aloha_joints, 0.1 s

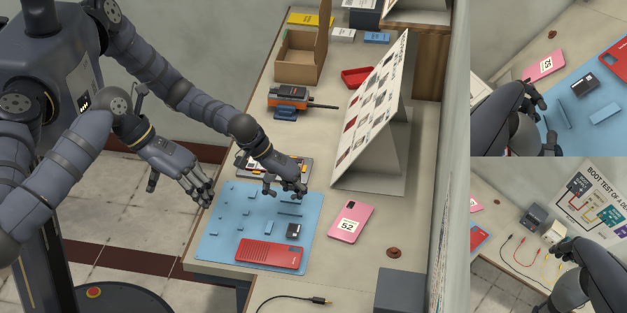R joints 74 72 -44 133 76 -95 54, 430 -281 366, 0 0 -100, 100 0 0, 96, tips 15 -12 123, 21 106 124, 4 106 125, -13 107 122, -28 104 102. L joints 28 21 -42 98 9 -77 43, 560 109 39, 0 1 -100, -100 1 0, 21, tips 17 -22 107, 17 -72 108, 6 -44 74, -10 -41 66, -22 -39 60. Torso joints 746. Base. Camera 841 -1369 1339, -21 76 -61, 97 23 -4
[0.488, 0.358, -0.741, 1.710, 0.159, -1.352, 0.747, 0.22, 0.017, -0.022, 0.107, 0.017, -0.072, 0.108, 0.006, -0.044, 0.074, -0.010, -0.041, 0.066, -0.022, -0.039, 0.060, 1.290, 1.265, -0.776, 2.330, 1.320, -1.662, 0.948, 1.00, 0.015, -0.012, 0.123, 0.021, 0.106, 0.124, 0.004, 0.106, 0.125, -0.013, 0.107, 0.122, -0.028, 0.104, 0.102, 0.746, 0.000, 0.000, 0.000]

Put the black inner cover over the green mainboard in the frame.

[0.553, 0.249, -0.769, 1.567, 0.118, -1.324, 0.753, 0.22, 0.017, -0.022, 0.107, 0.017, -0.073, 0.108, 0.006, -0.044, 0.075, -0.010, -0.041, 0.066, -0.021, -0.039, 0.059, 1.290, 1.265, -0.775, 2.330, 1.320, -1.662, 0.949, 1.00, 0.015, -0.012, 0.123, 0.021, 0.106, 0.124, 0.004, 0.106, 0.125, -0.013, 0.107, 0.122, -0.028, 0.104, 0.102, 0.746, 0.000, 0.000, 0.000]
